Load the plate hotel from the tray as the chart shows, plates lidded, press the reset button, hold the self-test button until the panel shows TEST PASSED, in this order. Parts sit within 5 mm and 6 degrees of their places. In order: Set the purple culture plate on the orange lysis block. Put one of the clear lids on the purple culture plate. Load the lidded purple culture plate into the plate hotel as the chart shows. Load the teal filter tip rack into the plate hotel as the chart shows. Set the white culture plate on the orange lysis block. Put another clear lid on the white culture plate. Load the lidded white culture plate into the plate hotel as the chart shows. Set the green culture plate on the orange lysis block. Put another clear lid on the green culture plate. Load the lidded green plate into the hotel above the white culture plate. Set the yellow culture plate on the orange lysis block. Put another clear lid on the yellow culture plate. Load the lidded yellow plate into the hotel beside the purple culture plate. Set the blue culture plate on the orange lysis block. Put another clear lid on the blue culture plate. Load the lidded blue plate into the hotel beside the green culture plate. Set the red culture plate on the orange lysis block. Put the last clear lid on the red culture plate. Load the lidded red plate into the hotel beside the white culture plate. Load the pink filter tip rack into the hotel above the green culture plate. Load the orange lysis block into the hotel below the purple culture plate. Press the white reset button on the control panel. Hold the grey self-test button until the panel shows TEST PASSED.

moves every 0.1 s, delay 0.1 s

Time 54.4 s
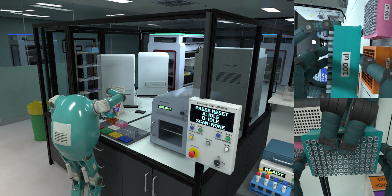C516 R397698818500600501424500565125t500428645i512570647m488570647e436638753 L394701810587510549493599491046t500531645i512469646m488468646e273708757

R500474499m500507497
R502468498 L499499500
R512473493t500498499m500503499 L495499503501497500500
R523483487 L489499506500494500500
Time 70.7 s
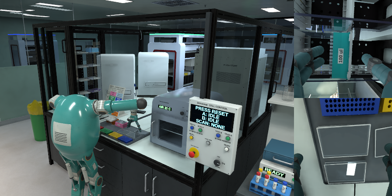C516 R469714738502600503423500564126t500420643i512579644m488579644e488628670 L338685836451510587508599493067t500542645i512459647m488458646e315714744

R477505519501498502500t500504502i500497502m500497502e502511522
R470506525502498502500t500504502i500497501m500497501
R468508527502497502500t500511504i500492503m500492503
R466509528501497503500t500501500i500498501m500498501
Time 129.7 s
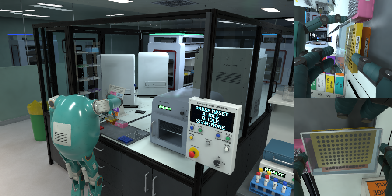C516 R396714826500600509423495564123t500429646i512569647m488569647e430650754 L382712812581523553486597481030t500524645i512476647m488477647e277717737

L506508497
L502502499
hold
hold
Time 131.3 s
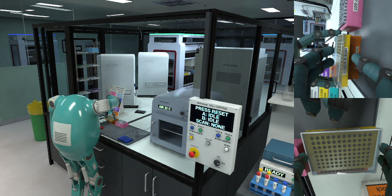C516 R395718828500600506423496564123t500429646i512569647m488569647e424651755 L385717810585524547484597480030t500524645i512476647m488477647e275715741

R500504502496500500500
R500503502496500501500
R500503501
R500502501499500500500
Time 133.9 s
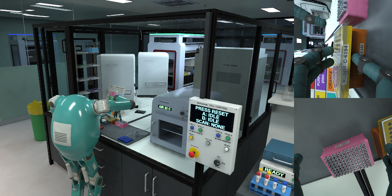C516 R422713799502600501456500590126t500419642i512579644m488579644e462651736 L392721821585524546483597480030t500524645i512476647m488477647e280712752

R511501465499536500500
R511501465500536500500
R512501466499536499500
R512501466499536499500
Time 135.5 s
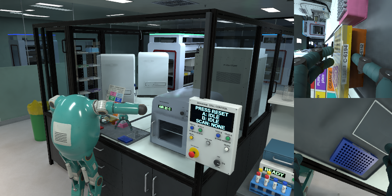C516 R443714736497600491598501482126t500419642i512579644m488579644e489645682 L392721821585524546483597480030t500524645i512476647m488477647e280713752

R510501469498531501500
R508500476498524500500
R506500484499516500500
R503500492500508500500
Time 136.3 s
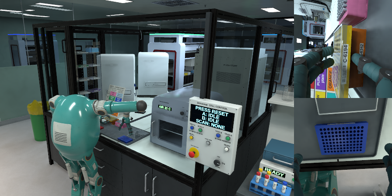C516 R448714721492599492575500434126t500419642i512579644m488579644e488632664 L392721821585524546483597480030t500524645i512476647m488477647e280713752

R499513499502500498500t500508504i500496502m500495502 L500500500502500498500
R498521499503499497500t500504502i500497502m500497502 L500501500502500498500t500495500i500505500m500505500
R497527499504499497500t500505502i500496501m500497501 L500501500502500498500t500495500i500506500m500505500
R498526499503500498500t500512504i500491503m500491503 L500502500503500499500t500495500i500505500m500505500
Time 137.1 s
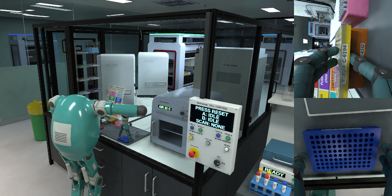C516 R447730721498600498576500435126t500426646i512574646m488575646e489642665 L392722821586518548487598485015t500517646i512485648m488483647e279713752

Lt500484493i500510495m500512496
Lt500481491i500515494m500516495
Lm500515494
hold
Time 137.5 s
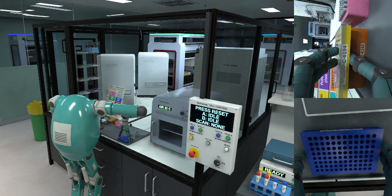C516 R447731721498600498576500435126t500424645i512575646m488575646e488644666 L392722821586518548488598485012t500515645i512486646m488485646e279713752

hold
Le496496505
Le493493510
Le493492512
Le493492511
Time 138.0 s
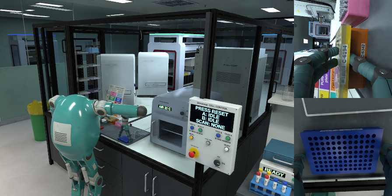C516 R447731721498600498576500435126t500424645i512575646m488575646e488643666 L392722821586518548488598485012t500515645i512486646m488485646e278711754

Le494492511
Le495493510
R500500501t500506501i500496501m500494501 L499496499501500499500
R501500501 L498488498502500498500
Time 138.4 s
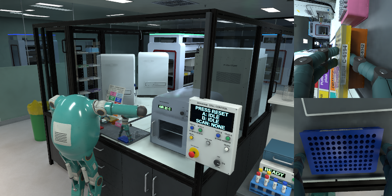C516 R447731721498600497576500435126t500424645i512575646m488575646e488644666 L392721821586518548488598486012t500515645i512486646m488485646e275708758

R501500501t500505500i500495500m500495500 L496478497503496497500e499506489
R501500501t500504500i500495500m500496500 L492470497503490498500e508516473
Rt500498500i500495500m500501500 L490467496501485499500e518523461
R500499500t500503501i500497501m500497501 L488467497501482500500e527522459
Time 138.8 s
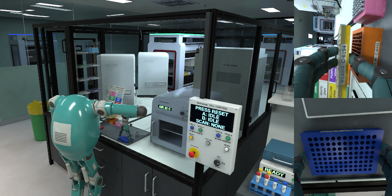C516 R448731721498600498576500435123t500429645i512570646m488569647e488644666 L389711820581513557492599488011t500514645i512486647m488485646e276711752

R500495500500500501500t500512504i500492503m500491503 L487467498501480500500e535519460
R500487500499500502500t500522505i500487504m500484504 L487467499500480500500e540514463
R500477500497500502500t500523504i500484504m500483503 L488467498500480500500e544510467
R499467501495499503500i500483503m500483503 L489466498500481500500e546505472
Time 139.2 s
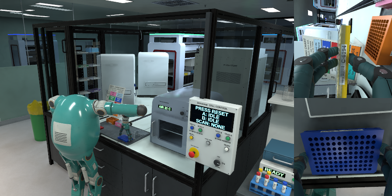C516 R448725721496600496576500435120t500431647i512569647m488568647e488639665 L382694819559513580496599487011t500514645i512486647m488485646e294720733

R494467508495492504500 L488468498500481500500e543501481
R488474520497481503500i500483504 L488466498501480500500e540497490
R483486529498473502500e502521540 L489468499500480500500e534494502
R480494535500469500500e499527549 L489465500500481500500e528491516
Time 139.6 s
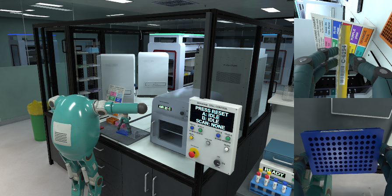C516 R444715727493599490587501451120t500431646i512568647m488568647e489639670 L377682819536514592500599486011t500514645i512486647m488485646e308720728

R478499538501467500500e495528552 L487466500500481500500e527489519
R478501537501467500500e491524551 L486467500500481500500e527488522
R478500536501466499500e488518549 L486466499501481500500e528485524
R478500537502466500500 L486466500501481500500i500515493m500514495e527482528
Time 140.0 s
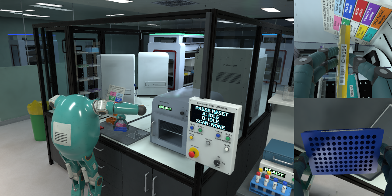C516 R435714743499599488600501499120t500431646i512568647m488568647e487650692 L370667819508514599504599486011t500514645i512486647m488485646e320716736

R478499537502467500500 L485467501500480500500e526479529
R478499536501467500500 L484468501500480500500e528477523
R478499537501466500500 L483467502500481500500e528476518
R478500536502466500500 L481470506500481500500e525476518
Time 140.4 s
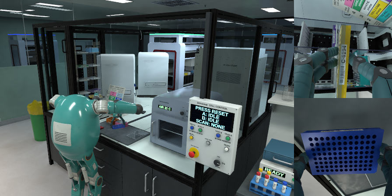C516 R425714759504599490587501550120t500431646i512568647m488568647e479654712 L362652819479513597508599488011t500514645i512486646m488485646e332707747

R479500536502467501500 L477475513500483500500e516480520
R479500536501467501500 L471485522500486500500e503486521
R478499537501466501500 L472493525500489500500e495492519
R478499537501466500500 L478497520500493500500
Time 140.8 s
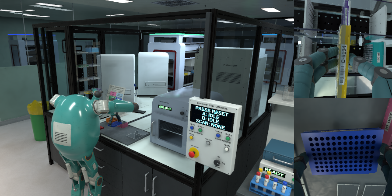C516 R415714776506600495551501586120t500431646i512568647m488568647e469655727 L351643826456514589511599490011t500514645i512486646m488485646e339698756

R479500536501466501500 L487500512500497501500
R479499536501466501500
R479499536501467501500 L500500501
R478499536501466501500
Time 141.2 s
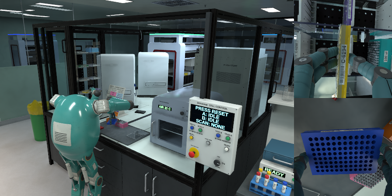C516 R404714794506600499495501600120t500431646i512568647m488568647e454653742 L346643831452513587510599490011t500514645i512486646m488485646e337697759

R479500536501466501500
R479499536501466501500
R480499535500467501500
R480499534500469501500
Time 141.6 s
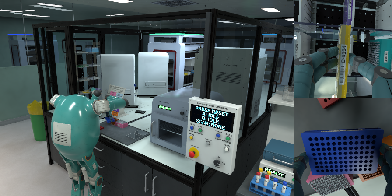C516 R396714808504600501451501587120t500431646i512568647m488568647e443651749 L346643831452513587510599490011t500514645i512486646m488485646e337697760

R484500528501474501500
R489500519501482500500
R494500511501489500500
Rm500482504
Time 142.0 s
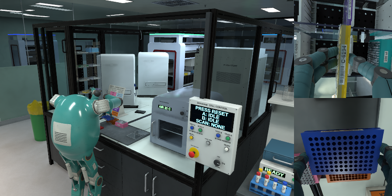C516 R390714819502600502425500566120t500431646i512568647m488568647e430650754 L346643831452513587510599490011t500514645i512486646m488485646e337697760

hold
hold
R505503506 L495501503
R510506512 L490503507501499500500
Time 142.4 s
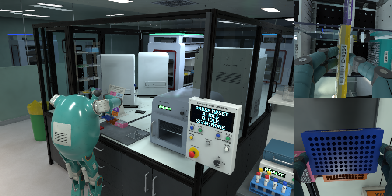C516 R390714820502600503424500564120t500431646i512568647m488568647e428650755 L345643831452513587510599490011t500514645i512486646m488485646e336697760

R514509517 L484505512
R515511518 L480506516501500500500
R510512512 L478506517
R504512505 L478507516501500500500
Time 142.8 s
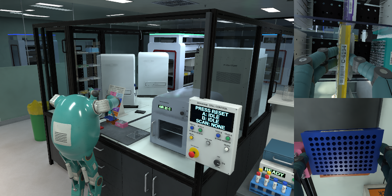C516 R396718827502600503424500565120t500431646i512568647m488568647e423651756 L338645837452512587511599492011t500514645i512486646m488485646e332699761

R501508501 L481507514
L485507512501500500500
L490507508
L495506505
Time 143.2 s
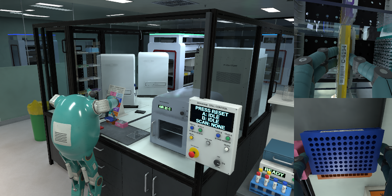C516 R396721827502600503423500564120t500431646i512568647m488568647e420652756 L330648843452511587511599493011t500514645i512486646m488485646e326701762

hold
L500501501
Lt500484493i500516493m500515494
hold
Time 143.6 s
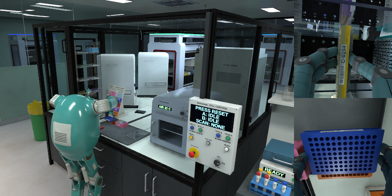C516 R396721827503600503424500564120t500431646i512568647m488568647e420652756 L330650843452511587511599493011t500514644i512486646m488485647e325702761

Rt500516503i500488503m500486503
R500501500t500505501i500496501m500496501 L501499500500499500500
R500500500t500499500i500501500m500501500 L501499501
R500499500t500498500i500502500m500502500 L501499501500499501500
R500496500t500497500i500503500m500503500
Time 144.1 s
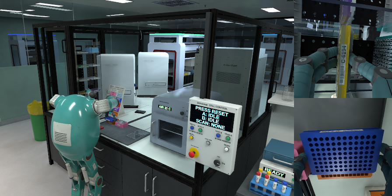C516 R396721827502600503424500564122t500429646i512569647m488569647e420652756 L330650844451511586511599493011t500514645i512486646m488485646e325702762

R500489500t500497500i500504499m500504499
R501483499t500492497i500507497m500508497
R506481494i500507497e518488498
R513483487
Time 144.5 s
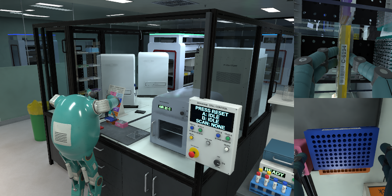C516 R396716827502600503424500565126t500425645i512574646m488574646e422650756 L330649844450511586510599493011t500514645i512486646m488485646e325702762

R525490479499500501500
R534499471498500501500
R539502466498500501500
R539502464
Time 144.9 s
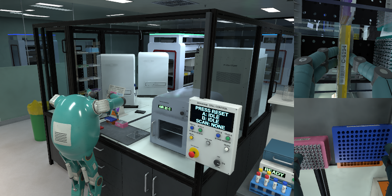C516 R406712818502600502424500564126t500420643i512579644m488578644e440648751 L330649844450511586510599493011t500514645i512486646m488485646e325702762

R537501461499500501500e548500468
R535502458e544498466
R533502457
R531502457
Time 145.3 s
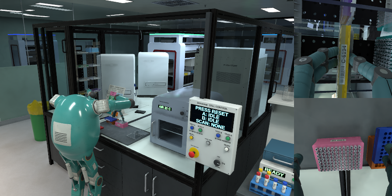C516 R423712801501600502424499565126t500420643i512579644m488578644e462649736 L330649844450511586510599493011t500514645i512486646m488485646e325702762

R532501456
R532501456
R531502456500500499500
R531502456
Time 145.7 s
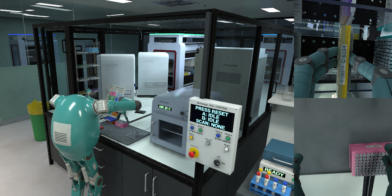C516 R437713782500600502424499565126t500420643i512579644m488578644e477647718 L330649844450511586510599493011t500514645i512486646m488485646e325702762

R532501456
R531501456e517483452
R532502455500500499500e513480450
R531502457e508480451
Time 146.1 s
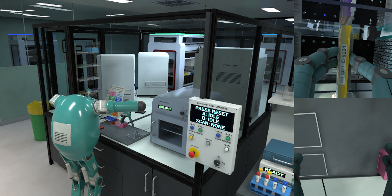C516 R451713763501600502424499565126t500420643i512579644m488578644e487642696 L330649844450511586510599493011t500514645i512486646m488485646e325702762

R530500459
R527501462
R520501471
R513501481
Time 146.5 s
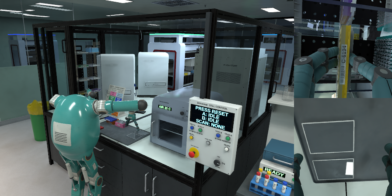C516 R466714743502600503424500565126t500420643i512579644m488578644e489631673 L330649844450511586510599493011t500514645i512486646m488485646e325702762

R507501491
hold
R500500500500500499500
hold
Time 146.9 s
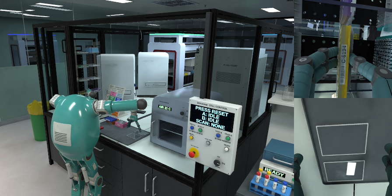C516 R468714739502600503424500565126t500420643i512579644m488578644e488630670 L330649844450511586510599493011t500514645i512486646m488485646e325702762

hold
R502504498500500501500t500504502i500496502m500497502 L500501500t500487495i500511496m500511496
R505510496499500501500t500507503i500497501m500497501 Lt500496499i500504499m500504499
R509518493498500502500t500503502i500497502m500497502 L500501500t500501500i500499500m500499500
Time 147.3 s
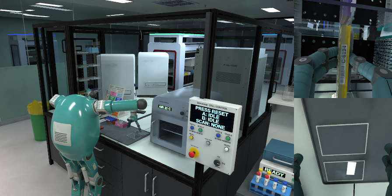C516 R469715739502600503424500564126t500421643i512577645m488577645e488630670 L330650844450511586510599493012t500515645i512486646m488485646e325702762

R511524491498499502500t500505502i500498501m500496501 L500501500t500502500i500498500m500498500
R510525491498500502500t500510504i500493503m500492503 L501501499t500503500i500497500m500497500
R507524493498500501500t500501501i500498501m500498501 L503501497t500504500i500496500m500496500e500500501
R504519496t500496499i500501500m500502500 L514501487499501499500t500507500i500493500m500494500e507500496
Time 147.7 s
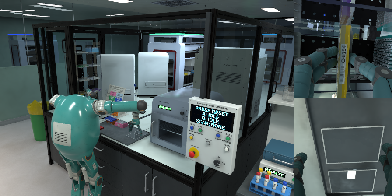C516 R473724735499600500423500564126t500428646i512574646m488573646e489633670 L330650844450511586510599493016t500517645i512484647m488483647e325702762

R501513499500500500500m500504499 L524502478498502499500e514500490
R499506501 L519507482
R497502503 L507513493499501500500
R496501504 L499511501t500501500
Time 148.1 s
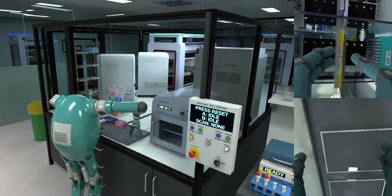C516 R473730734498600499423500564126t500424645i512575646m488575646e489636671 L337652837452513587511599491029t500523645i512477647m488477647e328703758

R496500504 L495505505
R497497502 L493502507
R497496503 L493500507
R489497510 L493500506
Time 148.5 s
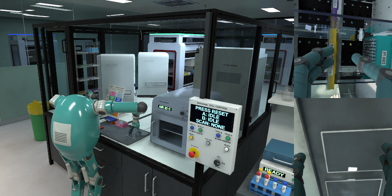C516 R472730736498600499423499564126t500423645i512575646m488575646e489637672 L336655838452513587511599491030t500524645i512477647m488477647e326704757

R481499516 L492500506
R486504512 L492501507
R495508504 L492500507
R500508500 L494501505
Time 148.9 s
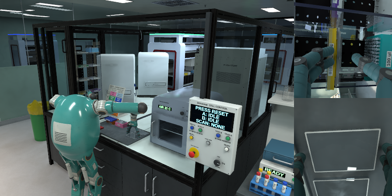C516 R466731741499600499423500564126t500423645i512575646m488575646e489641677 L332655842453513587511599491030t500524645i512477647m488477647e324705759

R500505500 L496502503
R500503500
L501502500
L506501495
